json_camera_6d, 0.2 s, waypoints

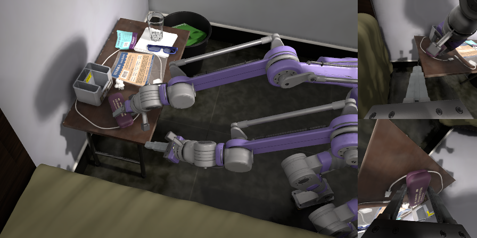R -205 -20 1424, -48 21 85, -86 7 -50, 56. L -102 90 1308, -76 -7 64, 36 -86 35, 0. Camera 1194, 1 -58 -81
{"right": {"position": [-0.205, -0.020, 1.424], "rotation": [0.162, 0.976, -0.145, -0.861, 0.067, -0.505], "gripper": 0.056}, "left": {"position": [-0.102, 0.090, 1.308], "rotation": [-0.532, -0.499, -0.684, 0.365, -0.864, 0.347], "gripper": 0.000}}

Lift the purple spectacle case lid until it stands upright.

{"right": {"position": [-0.187, -0.017, 1.411], "rotation": [0.314, 0.943, -0.111, -0.778, 0.189, -0.599], "gripper": 0.051}, "left": {"position": [-0.102, 0.090, 1.308], "rotation": [-0.532, -0.499, -0.684, 0.366, -0.864, 0.346], "gripper": 0.000}}
